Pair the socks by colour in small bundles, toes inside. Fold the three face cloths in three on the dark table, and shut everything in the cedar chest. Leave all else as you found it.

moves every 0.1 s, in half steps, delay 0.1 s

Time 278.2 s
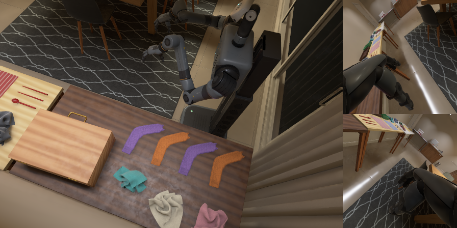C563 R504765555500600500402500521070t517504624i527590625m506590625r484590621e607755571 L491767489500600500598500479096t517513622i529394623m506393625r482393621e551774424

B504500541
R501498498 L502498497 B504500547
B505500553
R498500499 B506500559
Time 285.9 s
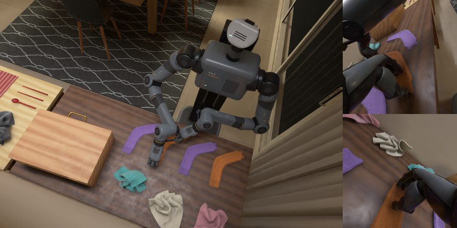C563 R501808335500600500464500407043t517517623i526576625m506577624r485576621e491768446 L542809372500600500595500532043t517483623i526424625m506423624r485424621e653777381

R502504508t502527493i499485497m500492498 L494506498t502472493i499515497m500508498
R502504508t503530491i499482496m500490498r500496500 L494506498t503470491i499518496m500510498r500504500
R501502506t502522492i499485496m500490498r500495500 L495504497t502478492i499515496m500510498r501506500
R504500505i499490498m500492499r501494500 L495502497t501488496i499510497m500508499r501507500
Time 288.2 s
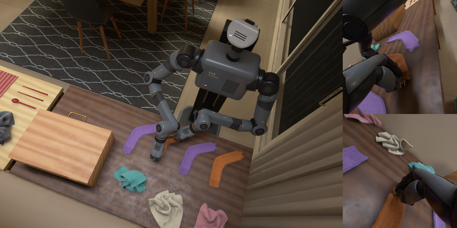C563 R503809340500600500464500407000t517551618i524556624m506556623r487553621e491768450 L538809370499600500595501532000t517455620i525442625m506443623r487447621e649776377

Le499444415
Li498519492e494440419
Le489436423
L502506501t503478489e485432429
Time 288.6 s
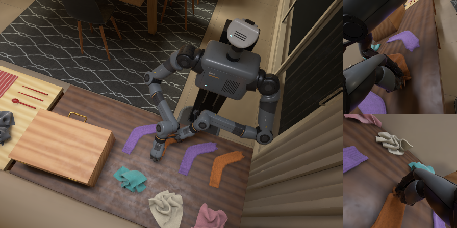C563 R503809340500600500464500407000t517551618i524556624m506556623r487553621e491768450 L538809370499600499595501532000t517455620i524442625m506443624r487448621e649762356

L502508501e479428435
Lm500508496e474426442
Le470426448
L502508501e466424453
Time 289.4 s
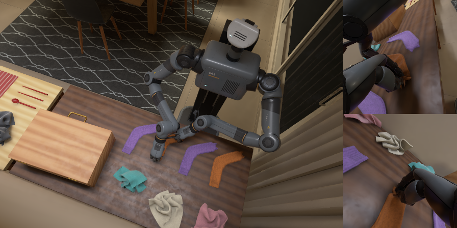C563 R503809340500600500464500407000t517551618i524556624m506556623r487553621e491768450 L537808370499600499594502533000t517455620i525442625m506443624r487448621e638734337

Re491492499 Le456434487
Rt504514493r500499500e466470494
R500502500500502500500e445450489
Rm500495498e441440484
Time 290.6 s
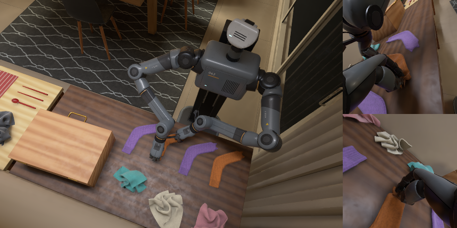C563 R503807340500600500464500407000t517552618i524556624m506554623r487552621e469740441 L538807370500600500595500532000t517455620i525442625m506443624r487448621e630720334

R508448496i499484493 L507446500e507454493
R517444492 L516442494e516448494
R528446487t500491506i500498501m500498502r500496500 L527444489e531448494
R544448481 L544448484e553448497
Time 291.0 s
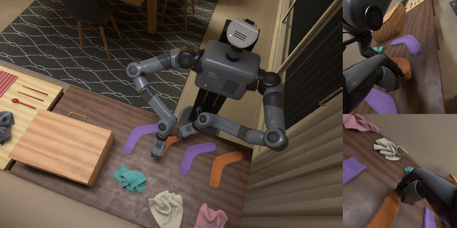C563 R506795338500600500464500407000t517551619i524557625m506554624r487551621e468736438 L541795369500600500595500532000t517455620i525442625m506443624r487449621e635709332

R561452478i500495500m500498501r500500499 L559454480e572454500
R569458472t501501499i499492497m500497498 L569460477e582454507
R566470474t500498500i499494498m500498499 L568472478
R539484485t500499500m500498499 L539486488
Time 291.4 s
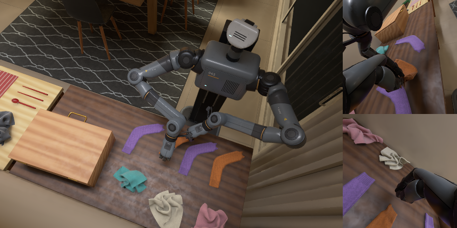C563 R520786333500600500464500407000t517547621i524556625m506552625r487551620e471740427 L555786364499600500595501532000t517455620i525442625m506443624r487449621e652700334

hold
Rt500499501 L497502501
Ri500496499
Rt500499500
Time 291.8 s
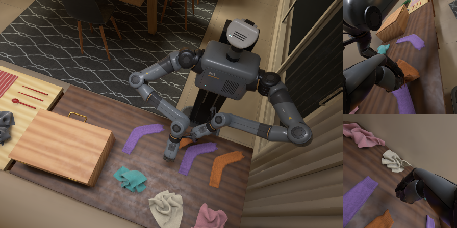C563 R521786332500600500464500407000t517546622i524556626m506552625r487551621e472740426 L556786364500600500595500532000t517455620i525442625m506443624r487449621e653699334

R503500499t500498500m500499500
hold
hold
Ri500497499e502494501 Le498500499
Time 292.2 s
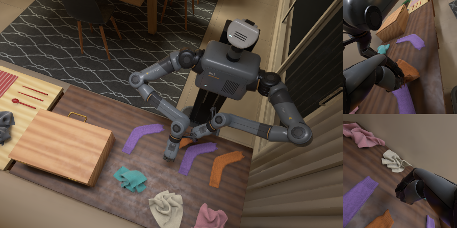C563 R521786332500600500464500407000t517546622i524555626m506551625r487551621e472740426 L557786364500600500595500532000t517455620i525442625m506443624r487449621e653699334

Re503490502 Le497498498
Rt499499500e503486502 Le497498498
Rm500500499e505484503 L502502501e497498498
R498502499e505480503 L500502500e495496497
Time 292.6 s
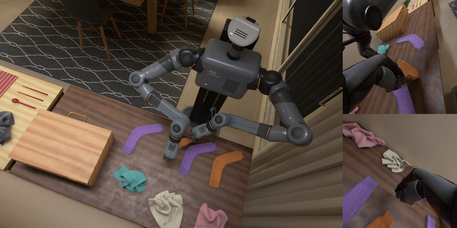C563 R521786332500600500464500407000t517545621i524555625m506551625r487551621e473737426 L557786364500600500595500532000t517455620i525442625m506443624r487449621e653699334

Re507478504 Le494494498
Rt500498500e507476504 Le496494499
Ri500498499e507474504 Le496494499
Re507476504 Le496494499
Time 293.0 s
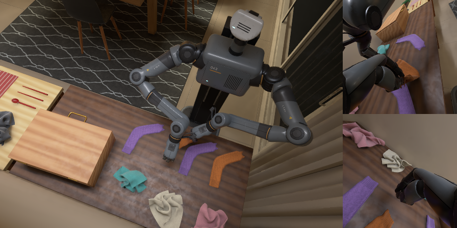C563 R521786332500600500464500407000t517545621i524555625m506552624r487551621e474732427 L557786364500600500595500532000t517455620i525442625m506443624r487449621e651697334

Re508476503 Le496494502
Re509476504 Le496494502
Re509474504 Le496492502
Re508476503 L500500500e498492503
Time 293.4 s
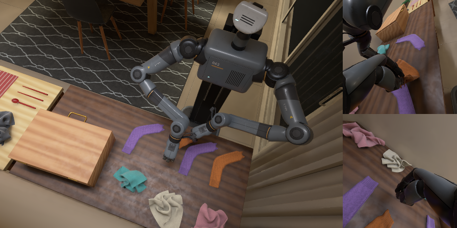C563 R521786332500600500464500407000t517545621i524555625m506551624r487551621e475728428 L557786364500600500595500532000t517455620i525442625m506443624r487449621e651696334

R500498500e506480502 Le498494503
R502498501e504486501 L500498500e499494502
Re503490502 Le499496502
hold
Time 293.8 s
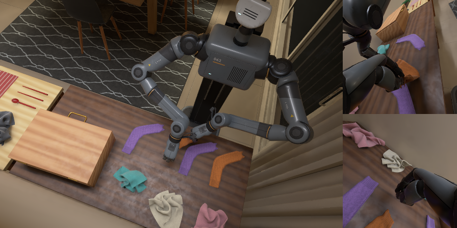C563 R521786332500600500464500407000t517545621i524555625m506551624r487551621e477723428 L557786364500600500595500532000t517455620i525442625m506443624r487449621e650694335

hold
hold
hold
L500498500e506504502
Le524530511
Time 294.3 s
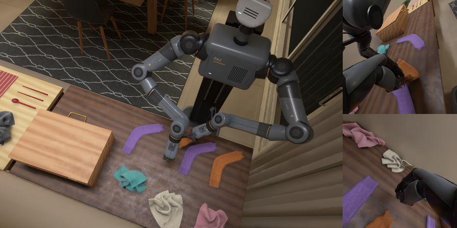C563 R521786332500600500464500407000t517545621i524555625m506551624r487551621e477723428 L557786364500600500595500532000t517455620i525442625m506443624r487449621e650695335

Le541552521
L500500500e546564529
L500498500e543564534
L500498500499500502500e540562537
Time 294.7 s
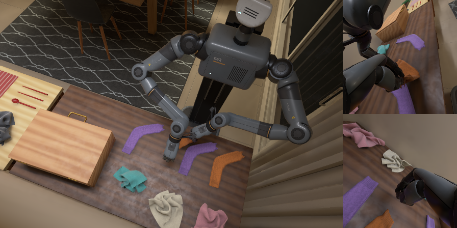C563 R521786332500600500464500407000t517545621i524555625m506551624r487551621e477723428 L557786364500600500595500532000t517455620i525442625m506443624r487449621e659707341

Le537562542
Le532564546
Le529564551
Le525564556
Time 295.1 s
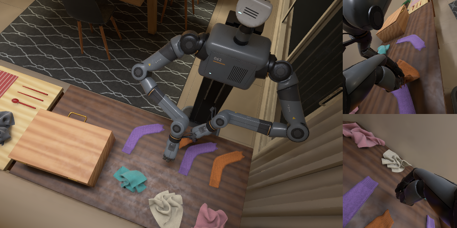C563 R521786332500600500464500407000t517545621i524555625m506551624r487551621e477723428 L557786364500600500595500532000t517455620i525442625m506443624r487449621e665717347

Le519562561
L498500499e514562565
Le511560570
Le506560574
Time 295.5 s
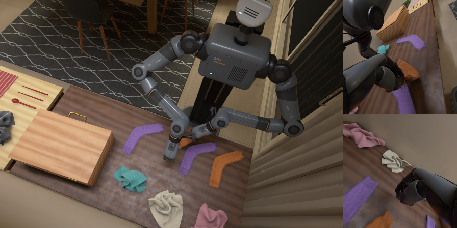C563 R521786332500600500464500407000t517545621i524555625m506551624r487551621e477723428 L557786364500600500595500532000t517455620i525442625m506443624r487449621e669734364

Rm500500501 Le502550569
hold
L500498500
hold
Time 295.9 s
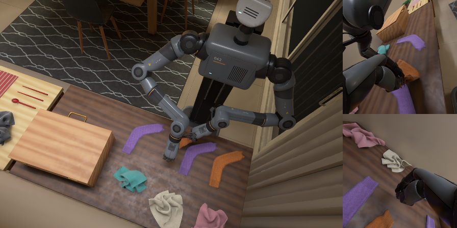C563 R521786333500600500464500407000t517545621i524555625m506551625r487551621e477723428 L557786364500600500595500531000t517455620i525442625m506443624r487449621e669740373

hold
hold
R498498506500494500500t499496501i500501500m500503500r500502501
R495500511500486500500t499485503i501511502m500508500r499513502
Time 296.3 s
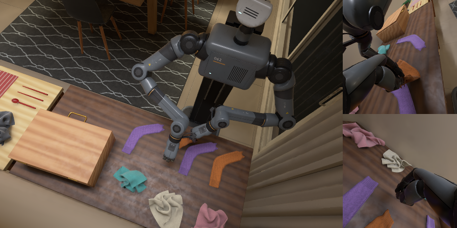C563 R521786332500600500464500407000t517545621i524555625m506551625r487551621e477723428 L557786364500600500595500532000t517455620i525442625m506443624r487449621e669740373

R490502518499478502500t499471502i502519501m500525501r498522501 L500500500
R489502524499472502500t500470501i502521500m500527500r498525500
R487504527500468500500i502517499m500519500r499515499
R488508528498466499500t500491500i501510499m500509499r499509499
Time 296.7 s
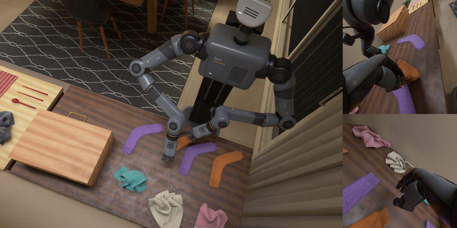C563 R519786337499600499482499402044t516516623i526575626m506577626r485575622e472717434 L557786364500600500595500532000t517455620i525442625m506443624r487449621e669740373

R489510527498466499500t500498500
R490510525500466500500i500501499
R491510520500468500500r500501500
R492512519500470500500
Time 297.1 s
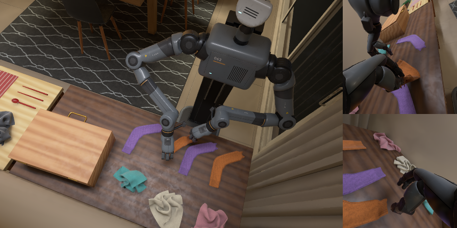C563 R517788342499600499507499400054t516511623i527582625m506582625r484581621e469711439 L557786364500600500595500532000t517455620i525442625m506443624r487449621e669740373

R493516517500470500500
R497516515499470497500t501501500i500499500m500499499
R498516513501472498500
R498516511500474500500
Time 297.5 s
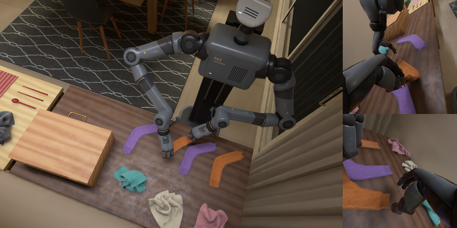C563 R516791346501600498530498405053t517512623i527582625m506581624r484581621e467706439 L557786364500600500595500532000t517455620i525442625m506443624r487449621e669740373

R500518507500474500500
R506520506500474500500
R509522504500474500500
R509528504500474500500
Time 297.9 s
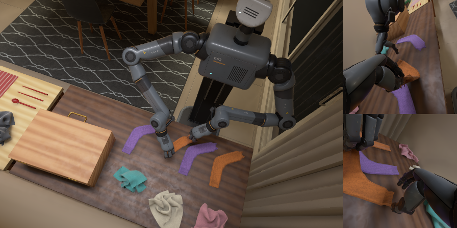C563 R516795347501600498546498411053t517512623i527581625m506581624r484581621e466703437 L557786364500600500595500532000t517455620i525442625m506443624r487449621e669740373

R509530501500478500500
R506530499502484501500
R504526501502490501500
R502522501500496500500
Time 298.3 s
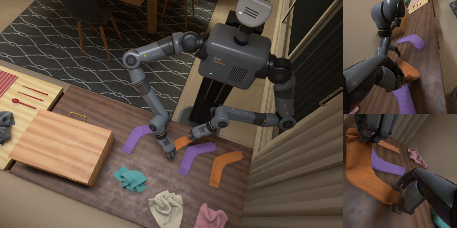C563 R518802347501600498561498421053t517512623i527581625m506581624r484581621e467702429 L557786364500600500595500532000t517455620i525442625m506443624r487449621e669740373

R502520501
R500520500
R498518499
R500514500498500499500
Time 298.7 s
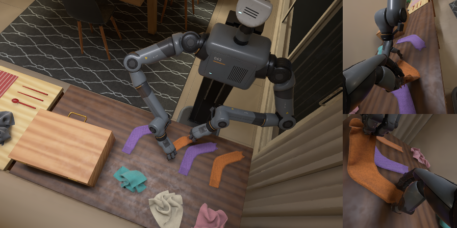C563 R518807348501600498561498421053t517512623i527581625m506581624r484581621e468705428 L557786364500600500595500532000t517455620i525442625m506443624r487449621e669740373

R500510500
hold
R500502500
hold
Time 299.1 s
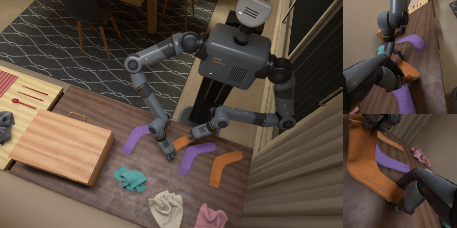C563 R518809347501600497561497421053t517512623i527581625m506581624r484581621e469706428 L557786364500600500595500532000t517455620i525442625m506443624r487449621e669740373

hold
Rt500503500i500499500r500495500
Rt500511500i500494500m500497500
R500502500498500499500t501521498i499489499m500495500
Rt502524496i499488498m500493499r500497500
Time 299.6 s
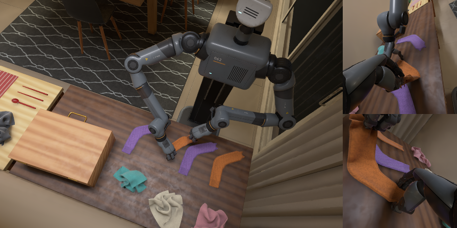C563 R518808348501600497561497421040t517520623i526575624m506578624r485576621e469706428 L557786364500600500595500532000t517455620i525442625m506443624r487449621e669740373

R500502500499500497500t503530491i499483496m500489498r500495500
Rt502523492i499485497m500488498r501492500
R500500500498500499500i499488498m500490499r501492500
R500500500497500498500t500506499m500493500r501492500
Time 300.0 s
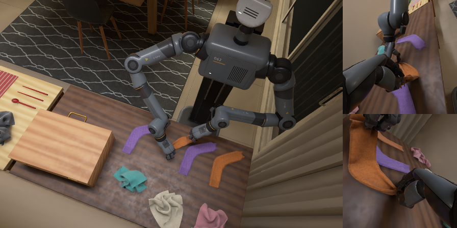C563 R519809347503600497561496421001t519546617i525561622m506565622r485569621e469707429 L557786364500600500595500532000t517455620i525442625m506443624r487449621e669740373

Rt500503500r501493500
R499500502498500499500t500501501i499494499m500497500r501494500
R499500502497500498500t500499501r500495500
R500500500497500498500t500501501m500497500
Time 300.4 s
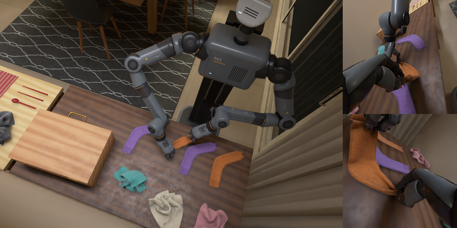C563 R518809348504600495561494421000t518545618i525561623m506562623r486561621e469707429 L557786364500600500595500532000t517455620i525442625m506443624r487449621e669740373

R500500500497500498500t501506499i499492498m500496500r500497500
R502500501497500498500t501510496i499490497m500495499
R499502502495500497500t502517492i499485495m500493498r500498500
R499502502493500496500t502518491i499484494m500493497r500498500
